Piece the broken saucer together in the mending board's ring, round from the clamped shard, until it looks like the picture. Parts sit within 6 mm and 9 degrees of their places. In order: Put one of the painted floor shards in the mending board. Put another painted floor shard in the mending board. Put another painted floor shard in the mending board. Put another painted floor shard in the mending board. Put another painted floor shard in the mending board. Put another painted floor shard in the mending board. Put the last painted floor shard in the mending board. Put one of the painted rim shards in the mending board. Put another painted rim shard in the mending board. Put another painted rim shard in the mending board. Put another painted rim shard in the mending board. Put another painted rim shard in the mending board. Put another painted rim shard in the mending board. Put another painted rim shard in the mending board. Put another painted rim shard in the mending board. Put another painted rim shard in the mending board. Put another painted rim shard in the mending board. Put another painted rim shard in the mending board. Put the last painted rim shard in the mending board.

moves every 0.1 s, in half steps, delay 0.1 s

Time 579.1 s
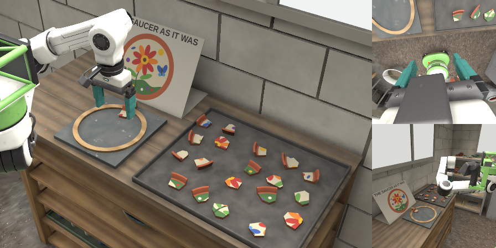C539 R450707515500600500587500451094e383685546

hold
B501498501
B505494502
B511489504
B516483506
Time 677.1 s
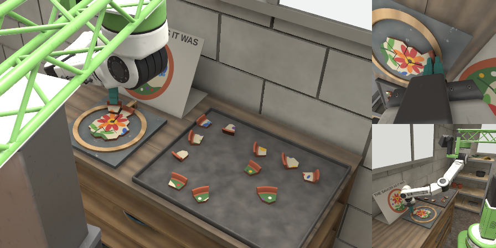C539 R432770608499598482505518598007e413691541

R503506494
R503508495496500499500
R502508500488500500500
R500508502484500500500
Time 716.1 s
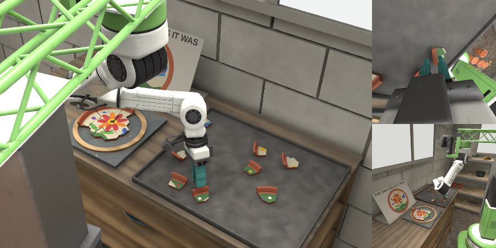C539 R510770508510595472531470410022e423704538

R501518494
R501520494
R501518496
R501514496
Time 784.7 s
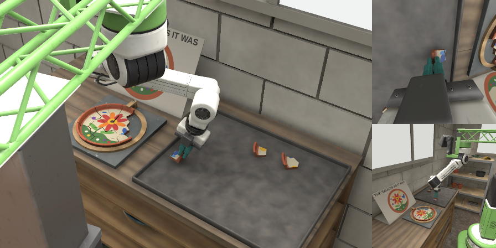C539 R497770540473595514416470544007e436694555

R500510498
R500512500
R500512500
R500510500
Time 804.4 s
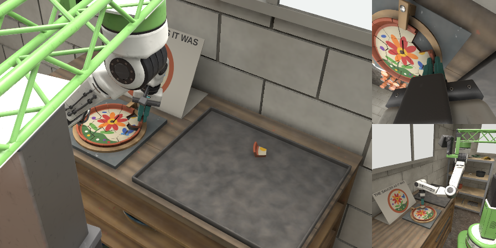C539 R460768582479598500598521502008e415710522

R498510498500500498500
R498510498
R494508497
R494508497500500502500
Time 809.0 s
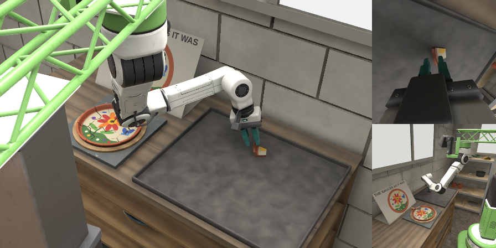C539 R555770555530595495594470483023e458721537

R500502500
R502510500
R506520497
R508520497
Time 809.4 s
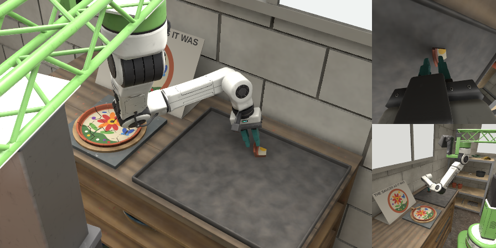C539 R556772555529595495594470483023e458722536

R506518499
R504514499
R504510499
R502506500
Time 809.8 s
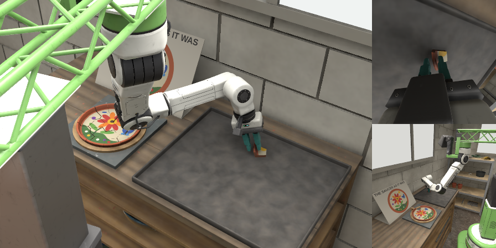C539 R557775554529595495594470483023e460723535

hold
hold
R500498500500500500477
hold
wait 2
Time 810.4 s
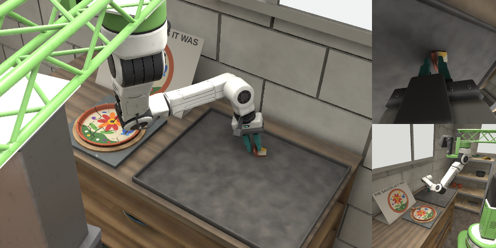C539 R557776554529595495594470483022e460723535

hold
hold
hold
hold
R500492500
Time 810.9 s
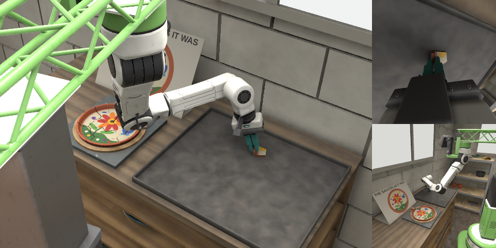C539 R557776554530595495594470483007e460723535

R498478500
R496454503500504500500
R487436506500510500500e490478528
R463434513500526500500e471468536
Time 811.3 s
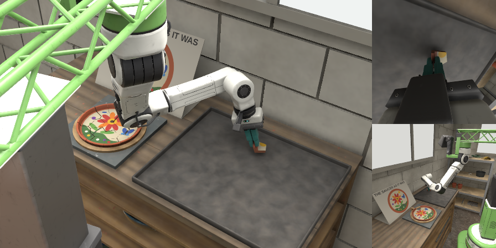C539 R557769555529595495594470481007e459722537

R437444525500544500500e453460537
R412464534498562500500
R395480541498574500500
R385490544498580500500
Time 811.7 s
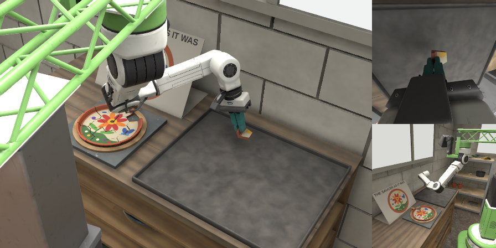C539 R542759561526595485581470449007e450714544

R383494546498582502500
R381496547500582502500e445442528
R381496547500582500500e449442525
R383498546500580500500e454444520
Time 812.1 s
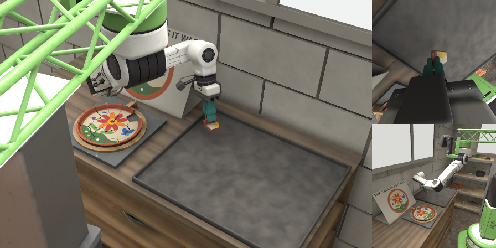C539 R516758571512596473537471412007e437703549

R385500544498580500500e460446518
R383500544500580500500e461446513
R383502546500582500500
R385506546500582502500
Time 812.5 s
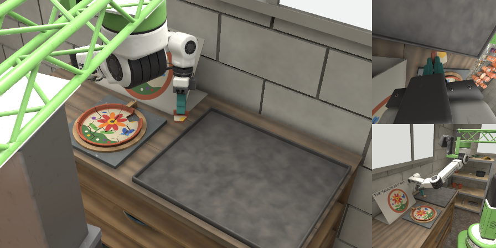C539 R491758580495595471481470406007e427691553

R387508544500580502500
R389508544500578500500
R395510541500574500500e461458493
R418520532500558500500e471470492
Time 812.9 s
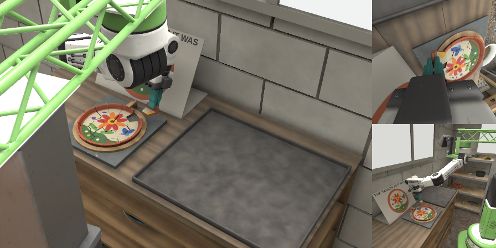C539 R467760590479595478432470433007e419682553

R444528522500540500500
R473528512500522500500
R490520503
R500510500
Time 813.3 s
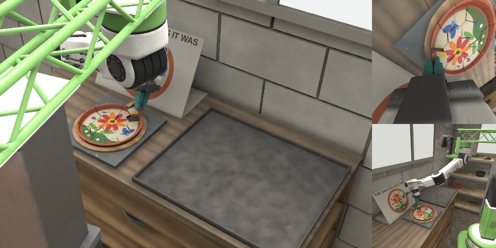C539 R457765594474595484418470452007e415678551

hold
hold
hold
R500502498502500498500
R498504498505500491500
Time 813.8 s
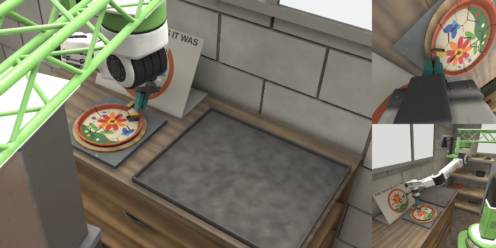C539 R457766594474595485417470452007e416679551

R496506499509500489500
R496508499509502489500
R496510499506502487500
R496508499506500487500
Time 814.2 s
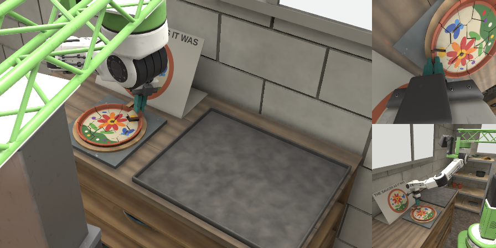C539 R456768594482598490415479452007e412680547

R498508498
R500510498
R498512498
R494508497
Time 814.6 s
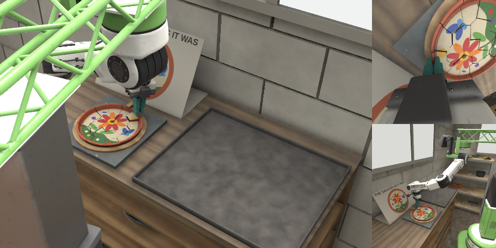C539 R455770594486599492414484451007e409682543

R496506499499500504500
R500506500493500511500
R502506500492500515500
R502506502492500517500
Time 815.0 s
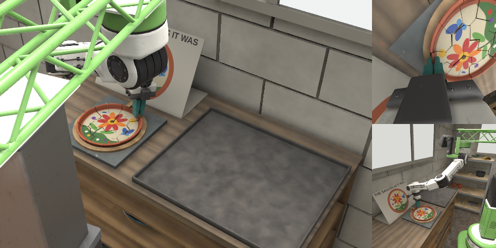C539 R455772594481598489415478452007e411683545

R500506502492500513500
R500506500
hold
hold
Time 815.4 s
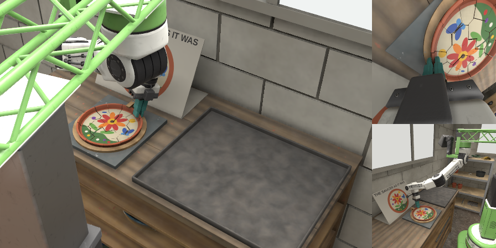C539 R455773594474595485417470453007e417683550

R500498500500500500500
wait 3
R500500500500500500510
R500500500500500500507
hold
hold
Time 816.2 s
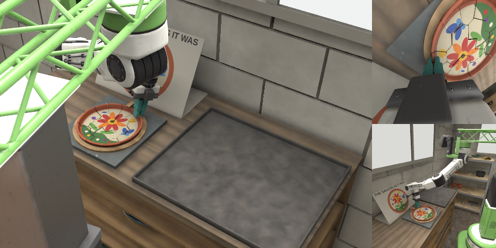C539 R455773594474595485417470453010e417683550

hold
hold
R502492500
R504478501502500500540
R503452504502498498540
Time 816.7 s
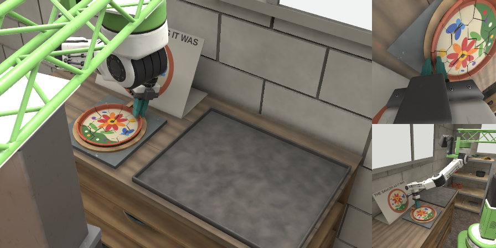C539 R455772594474595485417470453014e416683550

R496428501503494494540
R470414490507486489540
R442412476510480484540
R421410469513474480540e404458404
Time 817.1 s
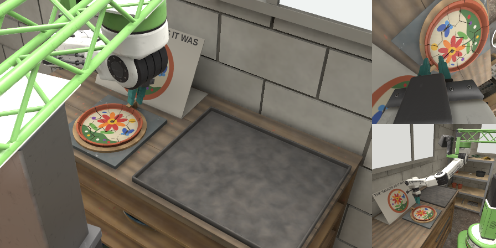C539 R451756593480597488419477446029e409676546

R414412465515472480540
R419422467516472482540
R429438471514476484540
R453458482509484489534
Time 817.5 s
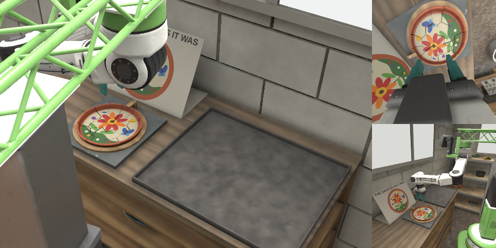C539 R434738586496600497430495429065e390669524

R477478491503492495500
R492492497
R498498498500500500500
hold
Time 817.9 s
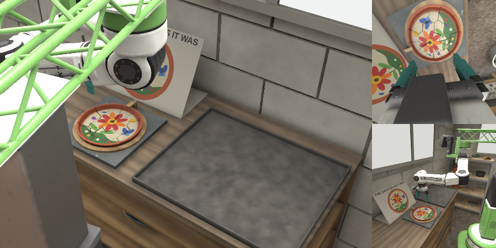C539 R429734584500600500434500425094e386667514

hold
hold
hold
hold
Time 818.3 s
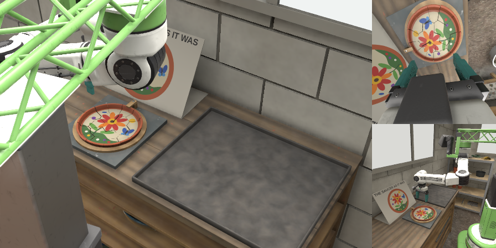C539 R429734584500600500433500425094e386667514

hold
hold
hold
